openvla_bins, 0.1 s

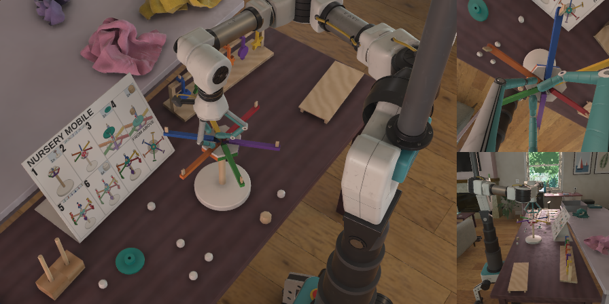R -43 -14 1704, -1 61 79, 55 -65 51, 12, tips 0 6 195, 14 8 146, -13 8 146. Base. Camera 1574, -1 -61 -79

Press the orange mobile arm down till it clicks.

128 127 127 128 128 128 13 128 128 128 128 128 128 128 128 128 128 128 128
